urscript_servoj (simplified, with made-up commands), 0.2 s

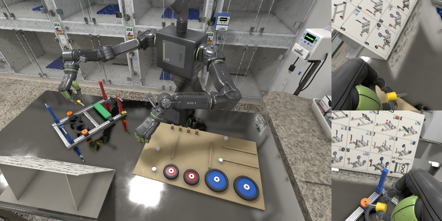R joints 73 34 -47 68 71 -68 20, 668 -190 176, 2 39 -92, 98 16 9, 3, tips 17 33 124, 19 57 126, 7 45 63, -10 43 56, -22 42 51. L joints 76 44 -76 94 54 -61 41, 604 177 75, 8 -3 -100, -97 22 -9, 3, tips 15 -33 124, 16 -57 125, 7 -45 63, -10 -43 56, -22 -42 51. Torso joints 436. Base. Camera 935 539 725, -59 -42 -69, -59 81 1
right: servoj([1.2811, 0.5962, -0.8169, 1.1889, 1.2451, -1.1858, 0.3561])
right: rq_move(247)
right: set_thumb([0.017, 0.033, 0.124])
right: set_index([0.019, 0.057, 0.126])
right: set_middle([0.007, 0.045, 0.063])
right: set_ring([-0.010, 0.043, 0.056])
right: set_little([-0.022, 0.042, 0.051])
left: servoj([1.3284, 0.7640, -1.3260, 1.6330, 0.9498, -1.0622, 0.7237])
left: rq_move(247)
left: set_thumb([0.015, -0.033, 0.124])
left: set_index([0.016, -0.057, 0.125])
left: set_middle([0.007, -0.045, 0.063])
left: set_ring([-0.010, -0.043, 0.056])
left: set_little([-0.022, -0.042, 0.051])
set_torso([0.436])
set_base([0.000, 0.000, 0.0000])

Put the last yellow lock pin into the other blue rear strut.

right: servoj([1.2798, 0.6006, -0.8161, 1.1998, 1.2444, -1.1878, 0.3622])
right: rq_move(255)
right: set_thumb([0.021, 0.051, 0.117])
right: set_index([0.020, 0.037, 0.117])
left: servoj([1.3284, 0.7687, -1.3252, 1.6419, 0.9479, -1.0643, 0.7277])
left: rq_move(255)
left: set_thumb([0.018, -0.052, 0.118])
left: set_index([0.019, -0.037, 0.117])
left: set_ring([-0.011, -0.043, 0.056])
set_base([0.042, -0.037, -0.0578])
